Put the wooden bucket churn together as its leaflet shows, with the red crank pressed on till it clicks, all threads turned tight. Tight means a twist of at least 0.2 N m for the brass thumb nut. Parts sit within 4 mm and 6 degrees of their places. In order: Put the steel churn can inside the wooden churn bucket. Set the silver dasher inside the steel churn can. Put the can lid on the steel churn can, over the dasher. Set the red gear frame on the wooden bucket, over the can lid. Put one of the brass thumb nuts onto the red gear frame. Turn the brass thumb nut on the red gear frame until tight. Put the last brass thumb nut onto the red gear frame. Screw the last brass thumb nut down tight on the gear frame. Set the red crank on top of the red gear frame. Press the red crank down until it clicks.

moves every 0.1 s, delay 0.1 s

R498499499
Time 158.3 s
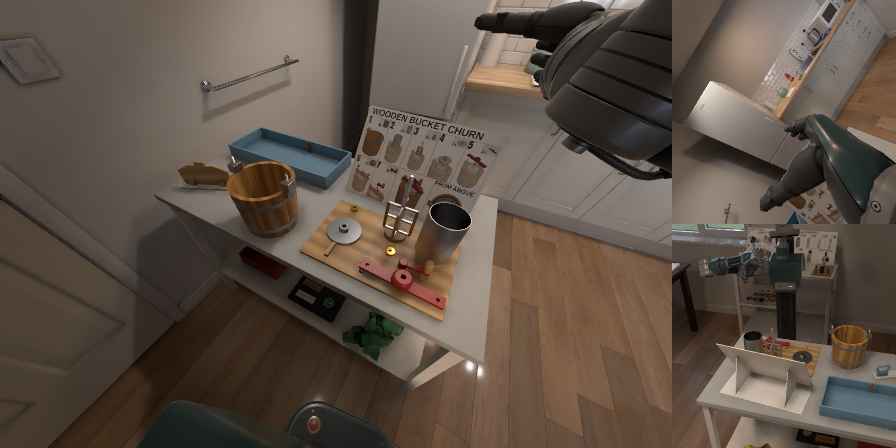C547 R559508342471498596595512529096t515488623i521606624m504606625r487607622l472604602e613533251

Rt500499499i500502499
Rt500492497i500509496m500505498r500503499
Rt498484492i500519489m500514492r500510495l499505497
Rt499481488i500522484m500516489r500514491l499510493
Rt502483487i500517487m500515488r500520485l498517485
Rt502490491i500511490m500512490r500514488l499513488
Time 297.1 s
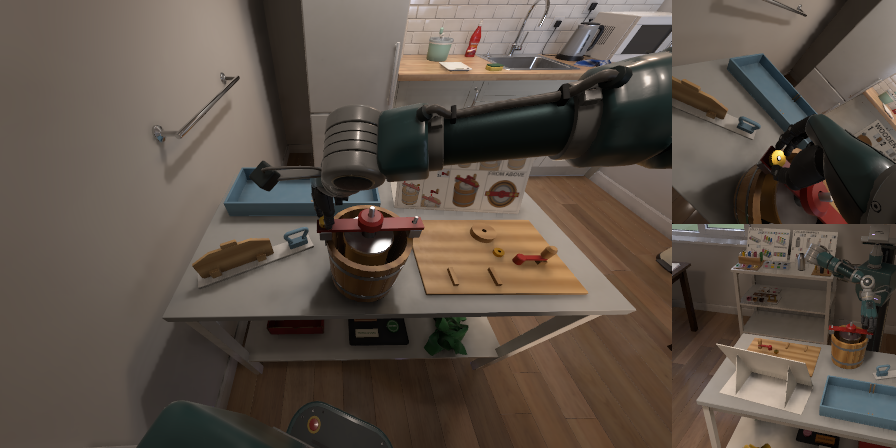C547 R494579330500600500475500597019t515530624i524564625m506563624r490540565l479539559e577509278

Rt504533484r500500497l501500497
R499502500500504500500t504524489i499489496m500489495r500500497l501500497
R499502500500511500500t504525488i499489496m500489495e489492501
R499502500500516499500t504526488r500500497l500500498
R499502499500518499500t505526487i498489496m500488494r500500497l500500498
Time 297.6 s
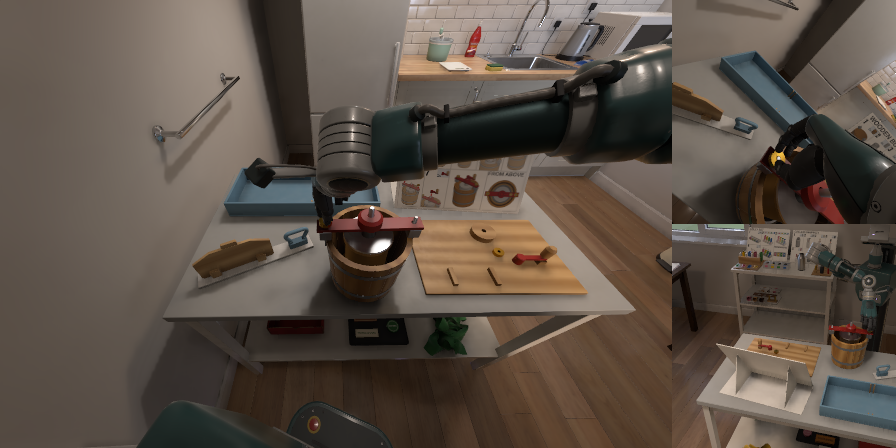C547 R494579330500600501487499599009t513536622i524559623m506562624r490540561l479539555e573506278

R500502499500514499500t505523489i498491497m500489495l500500498
R500502500499507499500t506520491i498493497m500490496r500501497l500501498
R500502500499503500500t506518492i498494497m499491496
Rt506516493i498495498m500492496l500501499
Rt506516494i499496499m500493497r500501499l500501499
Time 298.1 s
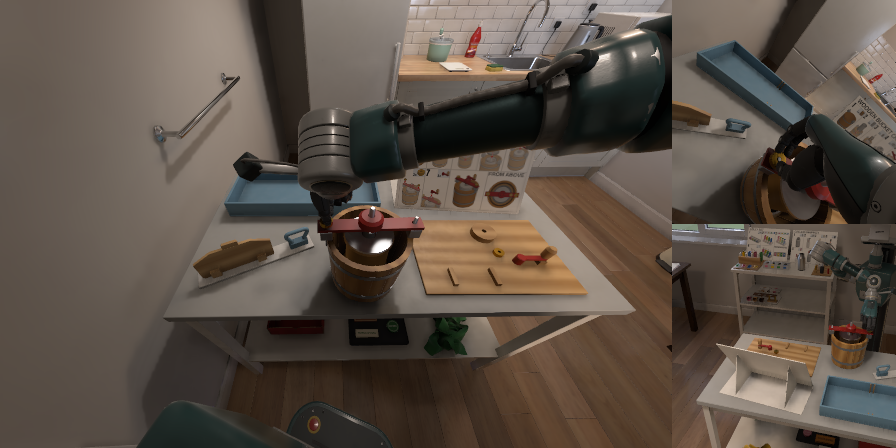C547 R494579330499600500500500600010t511535622i523558623m506562623r490541557l479540552e570505279

R499500499500500500500
Rr499501499l500501499
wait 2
Rt506514495i499497499m500494498r500501500
Rt505503498i499504500m500501499r500500503l500499501
Rt504488502i501514502m500510501r500499504l501498505
R499500500t504481502i501518502m500514501r500498508l501498508
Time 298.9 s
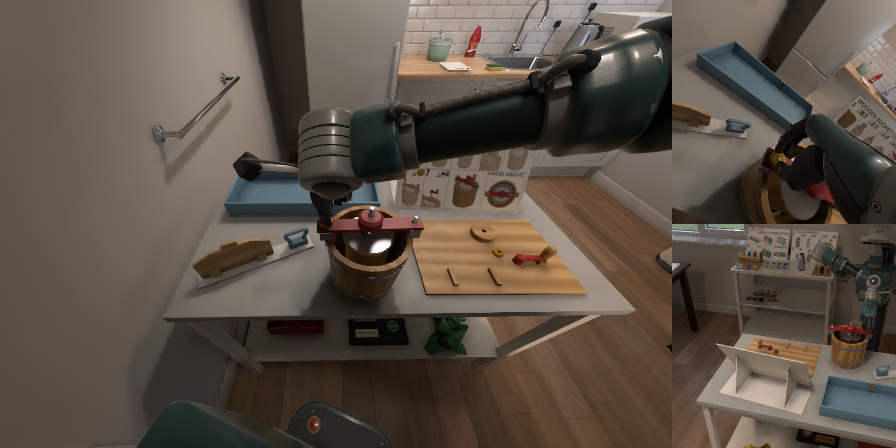C547 R494578330499600500500500600011t512535622i523560623m506563624r490542558l478541552e570505278

Rt502479503i501516502m500513502r500499506
Rt501485501i500507500
Rt500495500r500500502
Rt500501500l500500501
Rt500502500
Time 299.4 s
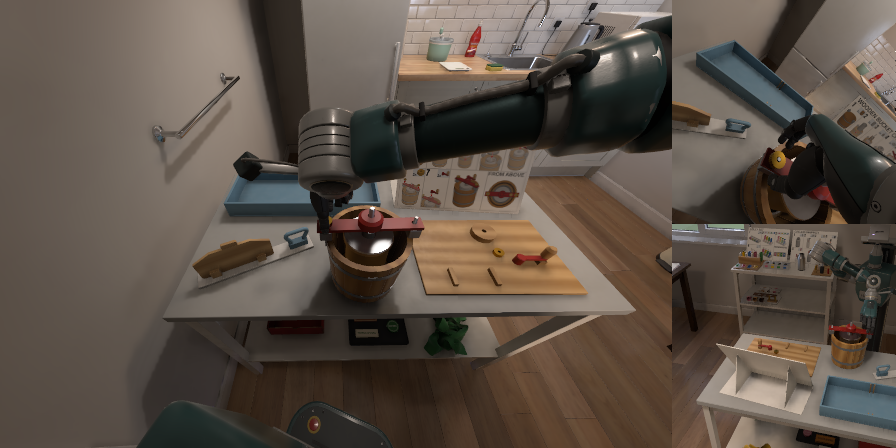C547 R494578330499600500500500600047t515516624i524577625m506577625r490540565l479539560e570505278

Rr500500501
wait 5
R499502499500493499500t500502500i500499500m500498500
R500503499500486499500t500507499i499497500m500496499r500500498l500500498
R500503499500483500500t500502500i500499500m500499500r500500499l501500500
R500502499500484500500t500499500r500500501
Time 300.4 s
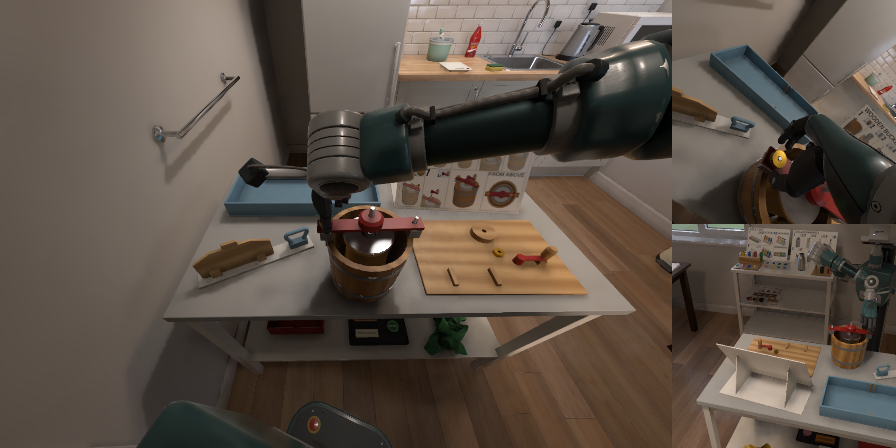C547 R494579330500600500484500599040t515520624i524575625m506575625r490540565l479539559e574508278

R499500499500490500500r500500501l500500501
hold
R498500500
R499500500
hold
hold
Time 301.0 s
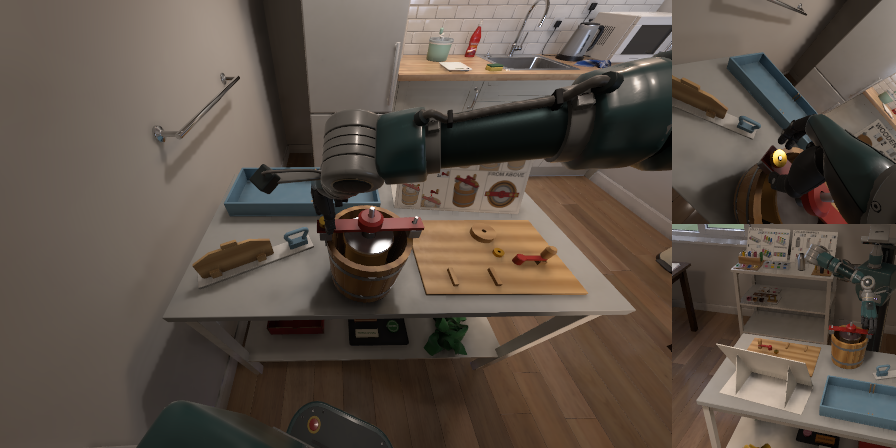C547 R495580330500600500475500597044t515517624i524576625m506576625r490540566l478539560e576510278

hold
R498499499t500506500i500495500m500494500
R498498499t500511500i500489500m500489500
Rt500511500i500489500m500488500
Rt500510500i500489500
Rt500502500i500495500m500494500
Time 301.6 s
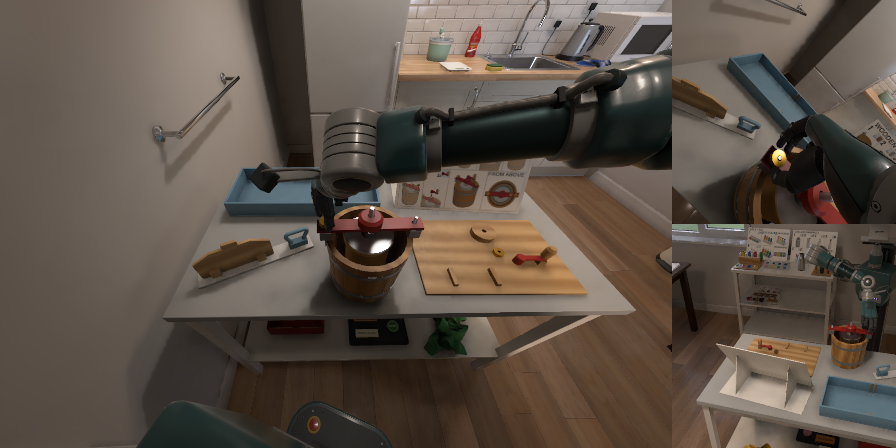C547 R494579330500600500475500597026t515526624i524567625m506567626r490540566l478539560e576509278

Rt500499500i499500500m500499499
Rt501515495i498494497m499492496r500500499l501500499
R499500499500499500500t503530488i497486495m499486493r500500497l501500497
Rt505539482i497481493m499481491
R499500500500500500500t505536483r500500497l501500497
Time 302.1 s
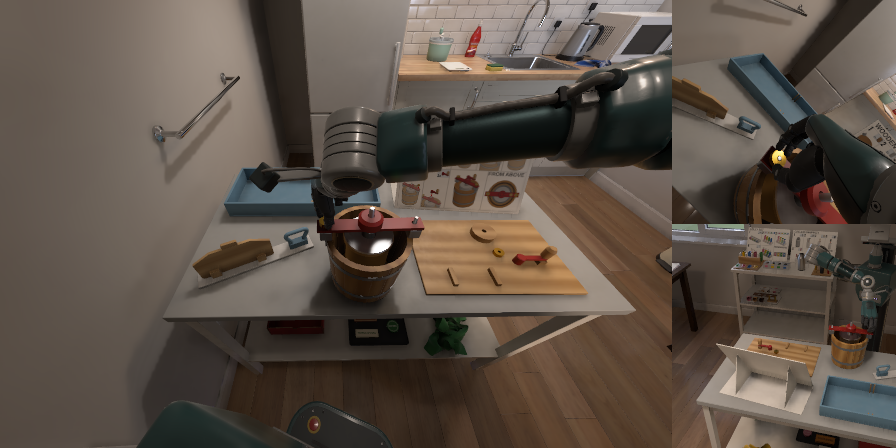C547 R494579330500600500474500597010t515535622i523559624m506561625r490540564l479539557e577509278

Rt504530486r500500497l501500497
hold
Rt504526488i499488496m499485493r500500497l500500498
R500503499500501499500t503522491i499490497m499487494r500501497l500500498
R500503499500507499500t503517493i499493498m500489495l500500498e493494500
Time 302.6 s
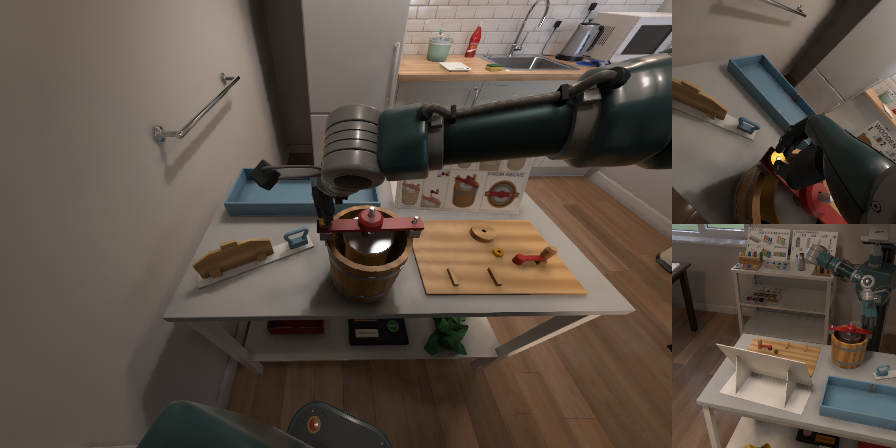C547 R494578330500600500475500597009t515535623i523558624m505560625r490540559l479539554e577509278

R499503498500514499500t502514495i499495498m500492496r500501498l500501498
R499503498500517499500t502510496i499497499m501494497r500501498
R500503499499517500500t502507497i499499499m500494497l500501499
R500503499499511500500t503506498m500494498r500501499l500501499
Rt504509497i499498499m500493497r499501499
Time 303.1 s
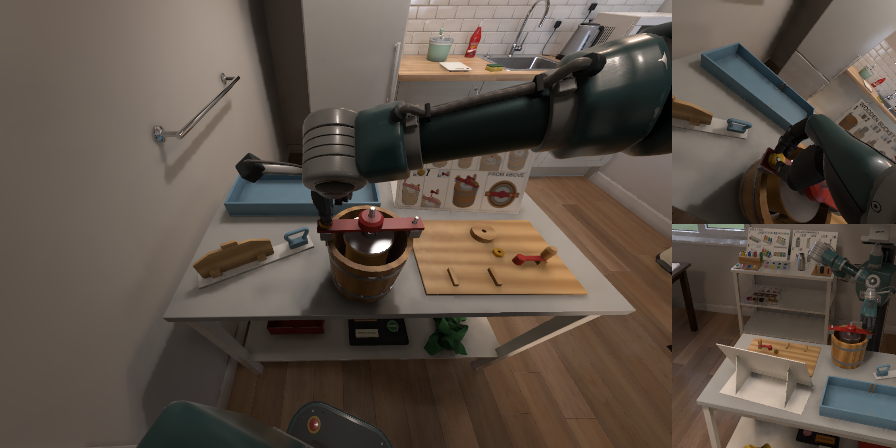C547 R494578330499600500499500600010t512535622i523558623m506561625r490541557l479540552e571506278

Rt505516495i499495499m500490496l500501499
Rt506520493i499493498m499488495r499501499
R499500499500500500500t506522491i499492497m499487494
hold
Rr500501500
hold
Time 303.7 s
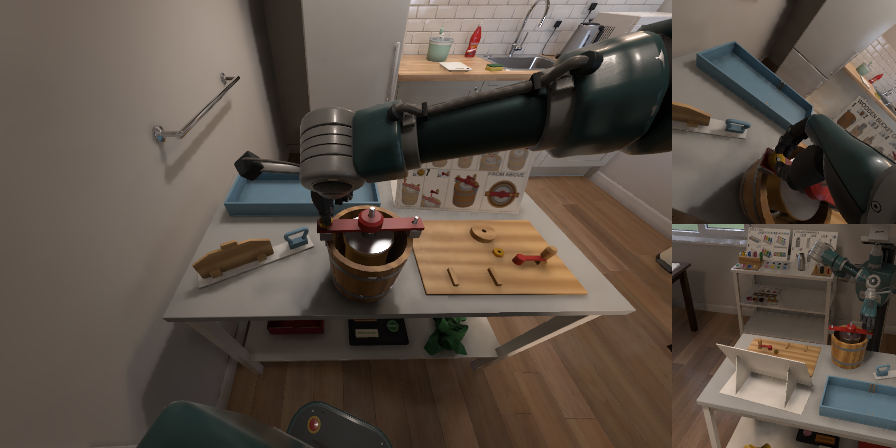C547 R494578330499600500500500600010t512535623i523558624m506561625r490543556l478542551e570505278

Ri498492497
Rt505515494i499496498m499492496r500500501l500500501
Rt503499500i500508501m500504499r500499502l501497503
Rt503484502i501517502m500514501r500498505l501498505
Rt503480502i501519502m500516501r500498508l501498507
Rt502478502i500514501
Rt501489500i500505500r500499505
Rt500498500r500500502l500500502
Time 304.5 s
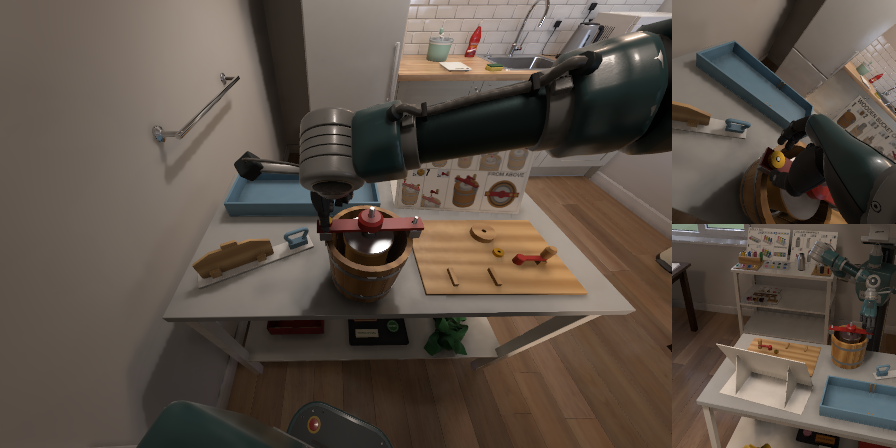C547 R494578330499600500500500600047t515515624i524578625m506577626r490541564l479539558e570505278

Rr500500501
hold
Rt500501500
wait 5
R499502499500493499500t500503500i500499500m500498500
R499504499500486499500t500508499i499496500m500496499r500500499l501501498
R500504499500483500500t500503500i500498500m500498500r500499500l501500500
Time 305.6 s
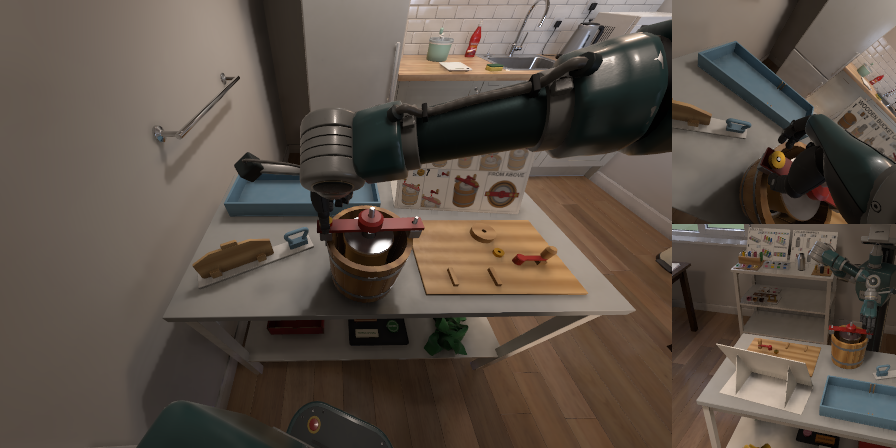C547 R494579330500600500493500600045t515517624i524577625m506577626r490540566l478539560e573507279

R500502499500484500500t500499500m500501500
R499500499500490500500i500501500m500502500r500500501l500500501
Rm500501500
hold
hold
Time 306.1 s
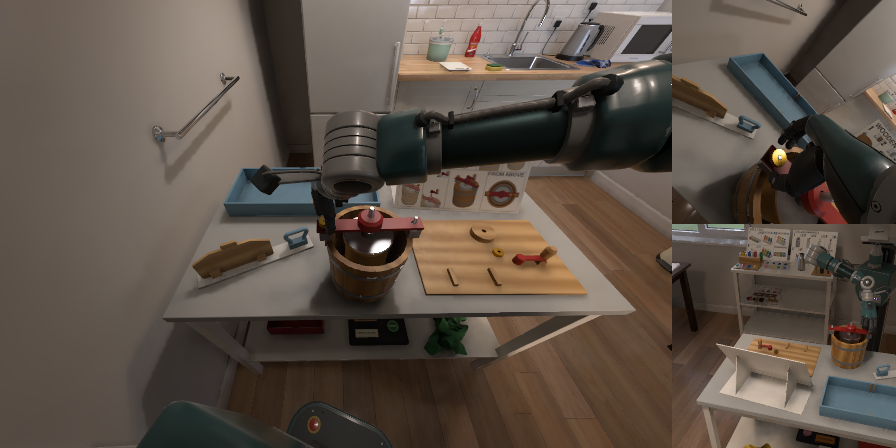C547 R494580330500600500475500597044t515518624i524576625m506577625r490540566l479539560e577510278

hold
Rt500503500i500497500m500497500
R499498499t500508500i500492500m500492500
Rt500512500i500488500m500488500
Rt500511500i500488500m500488500
Rt500509500i500494500m500495500
